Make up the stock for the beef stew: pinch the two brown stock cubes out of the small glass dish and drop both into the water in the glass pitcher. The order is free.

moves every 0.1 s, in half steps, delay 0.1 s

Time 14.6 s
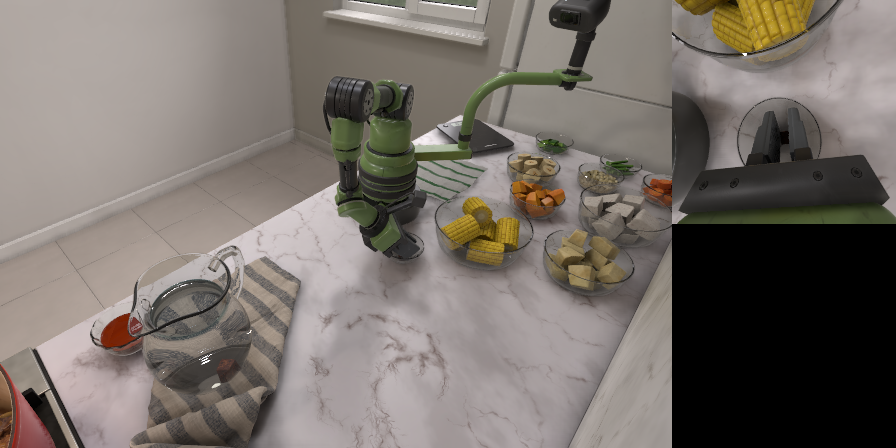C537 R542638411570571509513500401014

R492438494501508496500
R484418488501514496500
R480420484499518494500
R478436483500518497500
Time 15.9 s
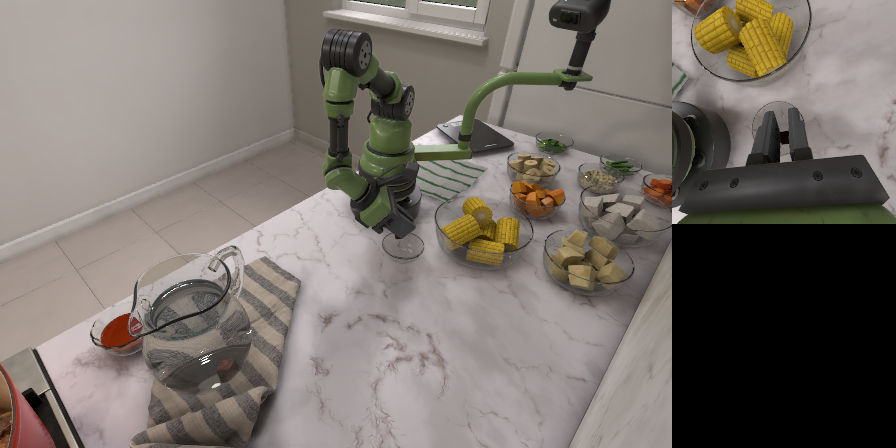C537 R537619407573568499499500400014

R451448461497534500500
R435442451497542500500
R424442445497546500500
R418444442496548499500
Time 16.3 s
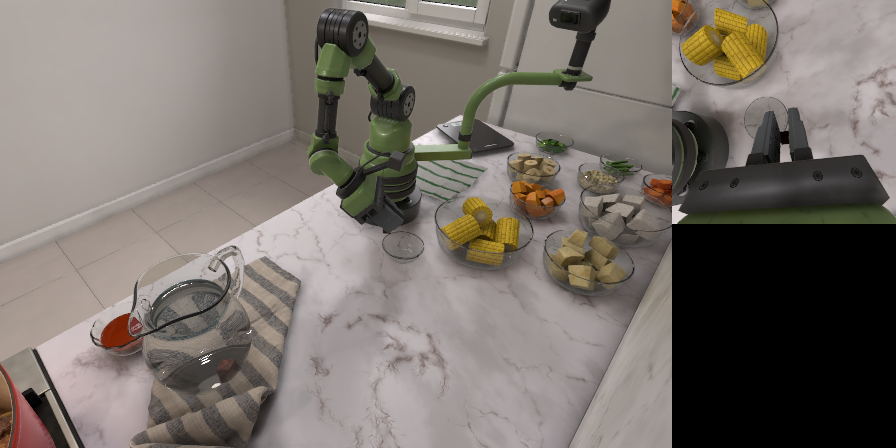C537 R528611400571569483478498402014

R415446440496548499500
R412448438497548498500
R410450436497548498500
R409452435497548498500
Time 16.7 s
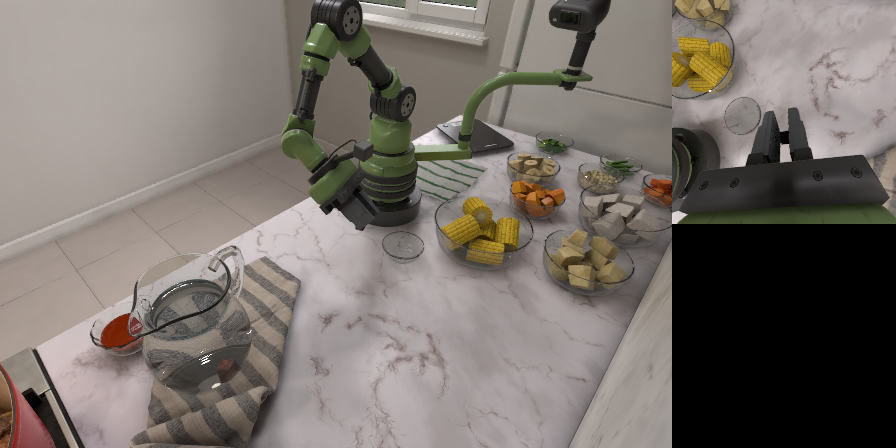C537 R514602390564567463453497412014

R409452435495550496500
R407454434497550495500
R404456434497550495500
R401458434498548496500
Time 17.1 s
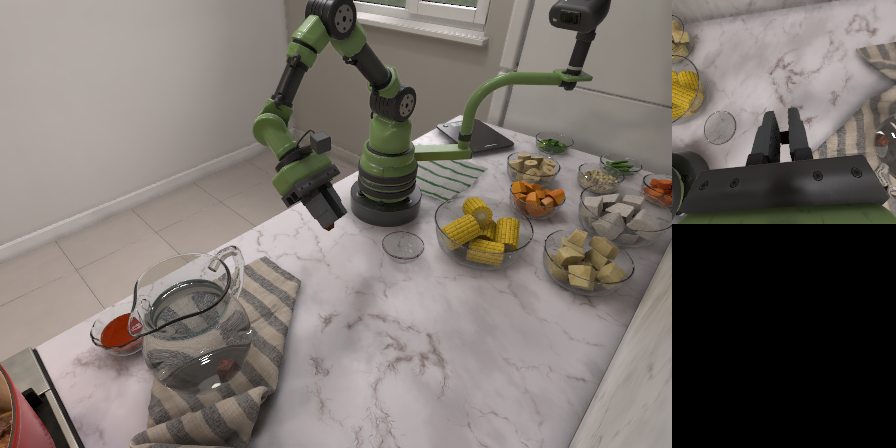C537 R500595380554565447433497426014

R401460434497548498500
R400462433495550496500
R400464433495550496500
R400466433494550498500
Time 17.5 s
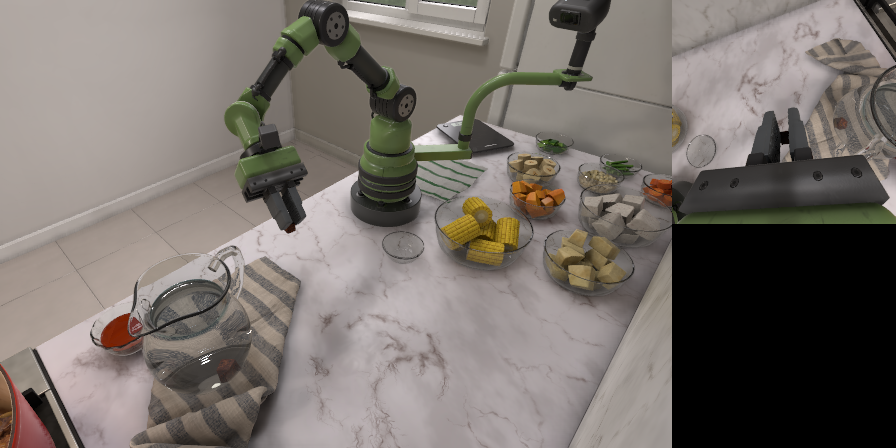C537 R484589370540564434415498447014

R400470433494550498500
R401480434493550499500
R403490436493550499500
R405506437493550499500
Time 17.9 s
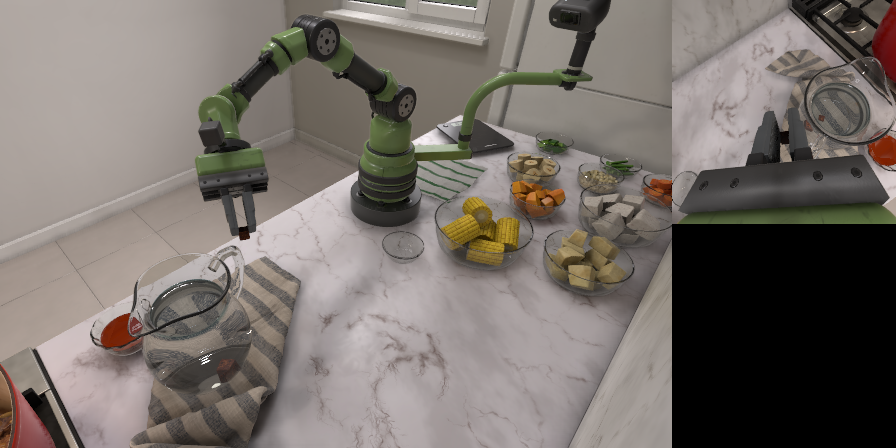C537 R468584359521561424404498472014

R408522439493550499500
R415540446494548498500
R426552454494544498500
R443552465497534498500
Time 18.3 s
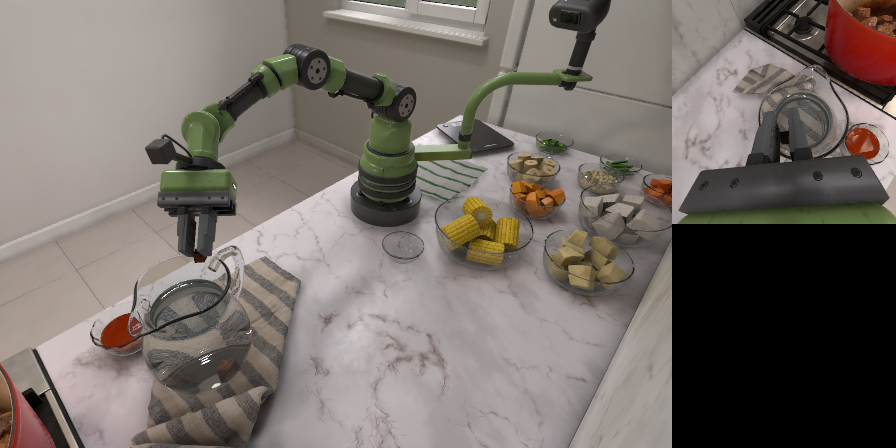C537 R451588349497558419400499502014

R463546476497524498500
R480530484498514499500
hold
R497506498
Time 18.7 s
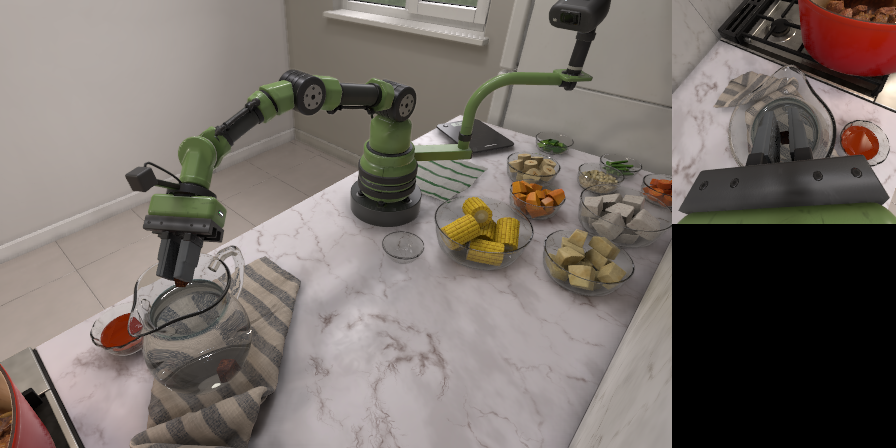C537 R446594346489557419401500513014

hold
hold
hold
R500500500500500500512
hold
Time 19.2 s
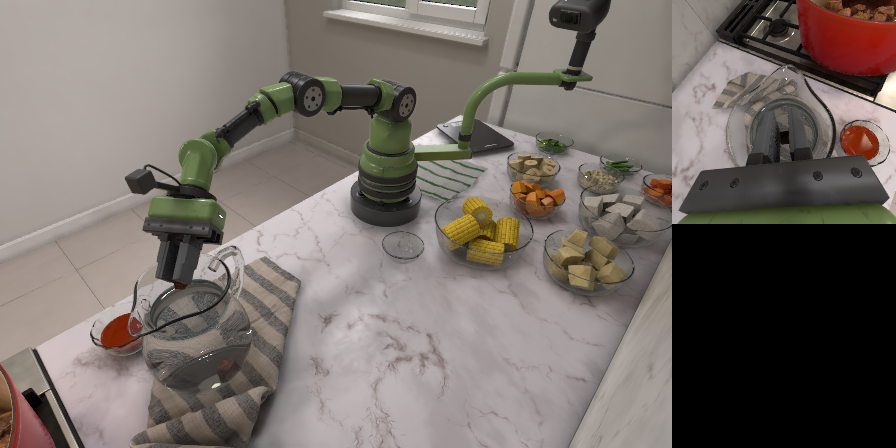C537 R446594346489557419401500513014

hold
hold
R500496500
R502484504
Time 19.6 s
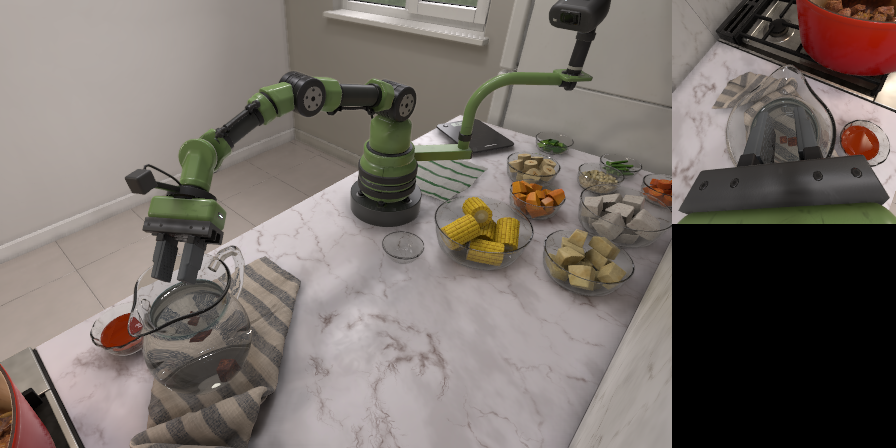C537 R446594346489557419401500513026

R503466512
R503444525
R503430541
R506424556
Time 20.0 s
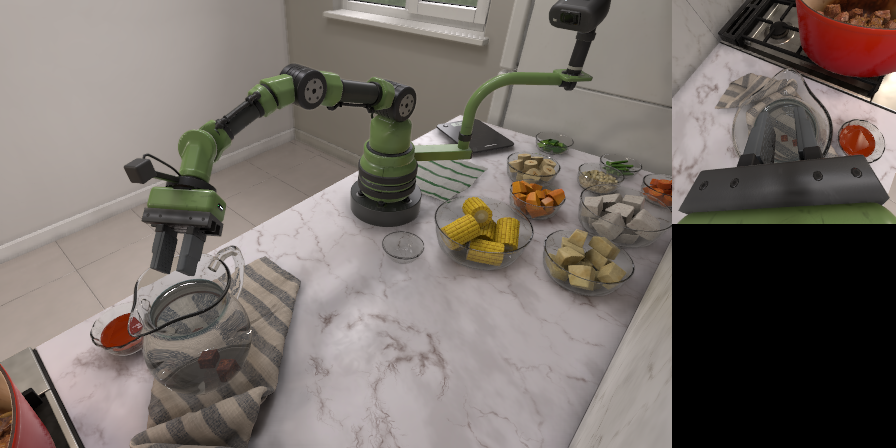C537 R447588349489557419401500513026

R509428566501500498540
R511436570501500498540
R510450564501500498536
R509466550
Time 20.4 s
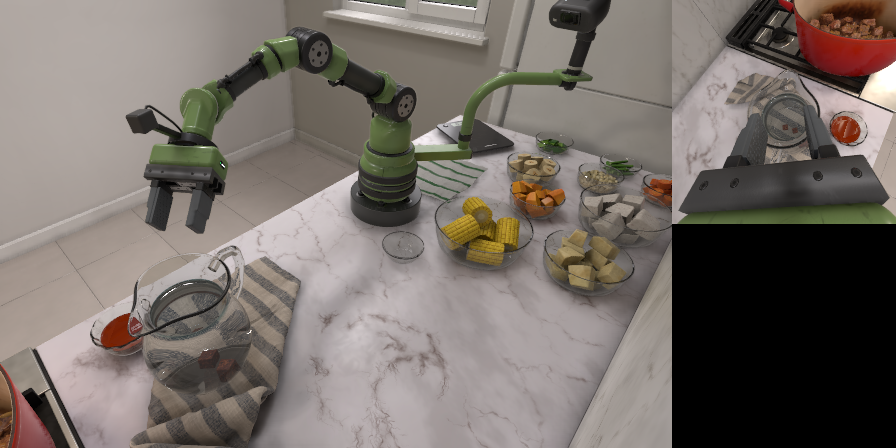C537 R448577359489557419401500514068

R505480532
R502490517
hold
R500500503
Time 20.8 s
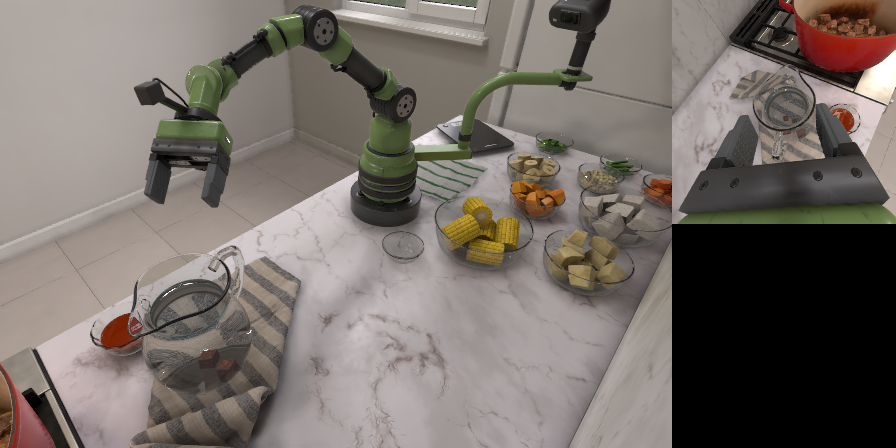C537 R449573364489557419401501514071

hold
hold
hold
hold
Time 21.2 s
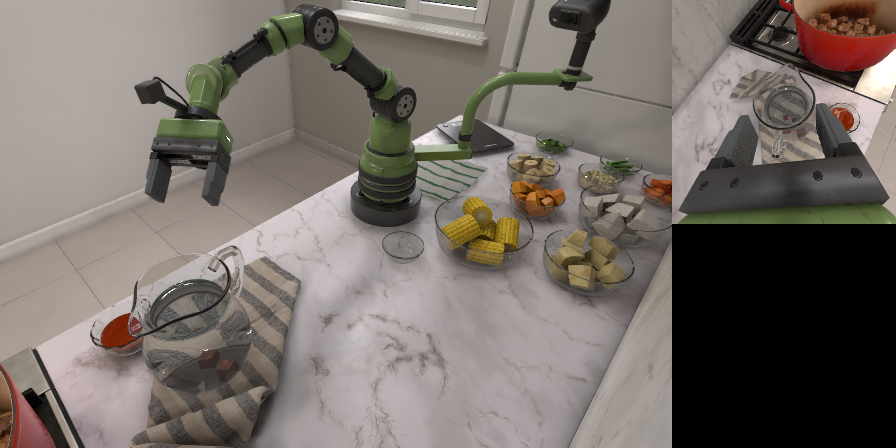C537 R449573365489557419401501514071

hold
hold
hold
hold
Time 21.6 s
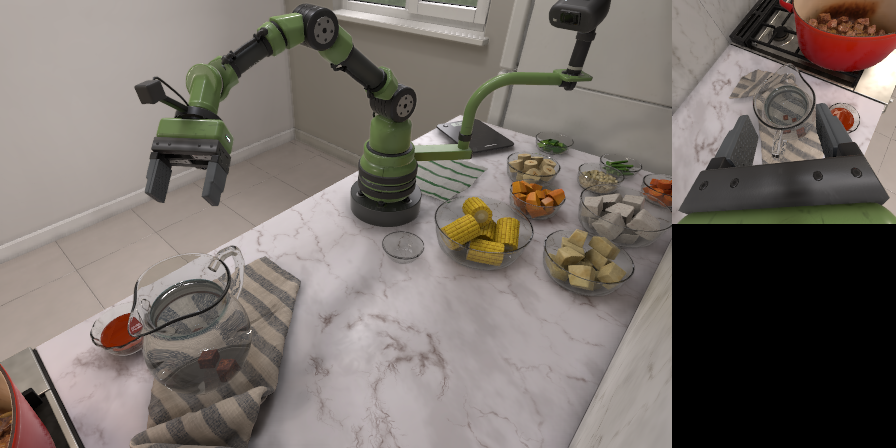C537 R449573365489558419401501514071

done
